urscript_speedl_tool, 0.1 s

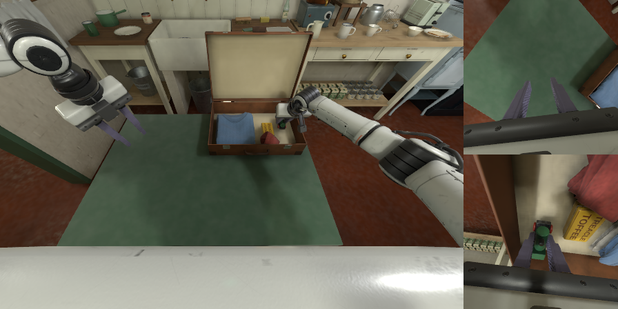R 243 523 567, 1 85 53, -100 0 1, 27. L -303 359 321, 0 98 18, 65 -14 75, 45. Base. Head 0 55. Camera 560, 0 82 57, 100 0 0

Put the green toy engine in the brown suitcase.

speedl(in_tool([0.013, -0.003, 0.019, 0.00, 0.00, 0.00]), a=5) # right
rq_move(208) # right
speedl(in_tool([0.000, 0.000, 0.000, 0.00, 0.00, 0.00]), a=5) # left
rq_move(166) # left
set_base([0.000, 0.000, 0.00])
set_head([0.00, 0.00])
